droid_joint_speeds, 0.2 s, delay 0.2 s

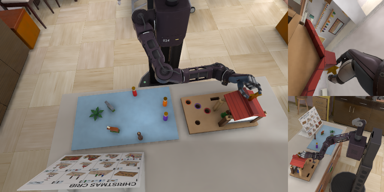R joints 69 -11 -91 82 -45 -63 41, 531 280 982, 100 3 1, -3 81 59, 20, tips 12 17 105, 13 63 105, 6 37 61, -8 34 53, -18 32 48. Torso joints 542. Base. Camera 831 -161 1597, -48 -3 -87, 7 99 -7

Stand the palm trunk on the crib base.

[-0.03, 0.00, 0.01, 0.20, 0.04, -0.13, -0.17, 0.75, 0.000, 0.000, 0.000, 0.000, 0.000, 0.000, -0.005, 0.000, 0.004, 0.000, 0.000, 0.000, 0.000, 0.003, 0.005, 0.000, 0.000, 0.000, 0.00]
